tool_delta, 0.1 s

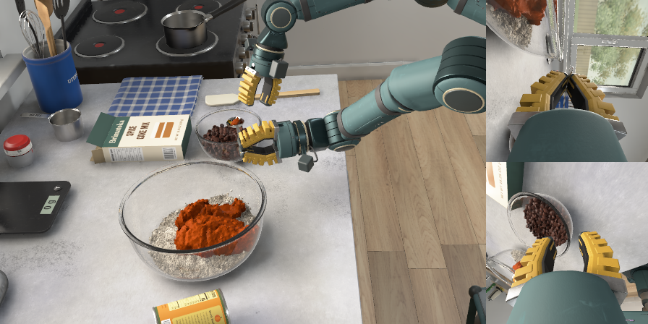R -28 705 1249, -31 93 -20, 76 37 53, 36. L -55 687 1030, -99 0 -16, -2 -99 11, 0. Camera 813, -5 57 82, 100 8 0

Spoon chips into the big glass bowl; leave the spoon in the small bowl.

R502503503501499498499 L501502502500502500500
